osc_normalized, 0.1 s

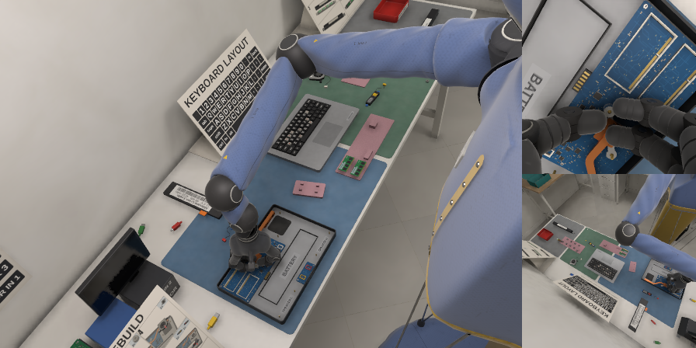R 625 23 22, 4 -3 -100, 93 38 3, 2, tips 0 -14 159, 15 13 160, -15 7 159. Base. Camera 207 581 1239, 33 -55 -77, -92 -35 -14

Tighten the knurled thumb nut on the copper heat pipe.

[0.000, 0.000, 0.000, 0.004, 0.001, -0.089, 1.00, 0.000, 0.000, 0.000, 0.000, 0.000, 0.000, 0.000, 0.000, 0.000, 0.000, 0.000, 0.000]
